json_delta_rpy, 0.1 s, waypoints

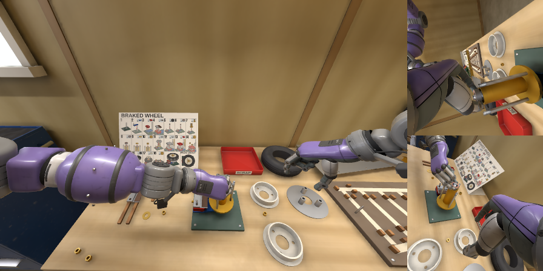R 420 -267 1068, 0 0 -100, 71 71 0, 40, tips 15 9 124, 15 84 125, 6 44 74, -10 40 66. L 459 -56 998, 75 -43 -51, 50 87 1, 13, tips 15 -28 124, 15 -68 125, 7 -44 63, -10 -42 56. Base. Head 1 33. Camera 160 2 1372, 84 2 -54, 2 -100 0

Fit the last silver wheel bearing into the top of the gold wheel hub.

{"right": {"position": {"x": -0.2, "y": 0.3, "z": 0.1}, "thumb": {"thumb_x": 0.0, "thumb_y": 0.5, "thumb_z": 0.5}, "index": {"index_x": -0.3, "index_y": 0.3, "index_z": 0.5}, "middle": {"middle_x": 0.0, "middle_y": 0.0, "middle_z": 0.1}, "ring": {"ring_x": -0.2, "ring_y": 0.0, "ring_z": -1.5}}, "left": {"position": {"x": 0.0, "y": 0.0, "z": -2.7}, "rotation": {"roll": 0.5, "pitch": 0.8, "yaw": 0.3}, "grip": 0.00, "thumb": {"thumb_x": 0.9, "thumb_y": -10.7, "thumb_z": -2.4}, "index": {"index_x": 1.4, "index_y": 9.9, "index_z": -2.3}, "middle": {"middle_x": 0.0, "middle_y": -0.1, "middle_z": 0.0}, "ring": {"ring_x": 0.0, "ring_y": 0.0, "ring_z": -0.1}}, "base": {"forward": -0.2, "left": 0.4, "turn_left": 0.0}, "head": {"pan": 0.1, "tilt": -0.1}}
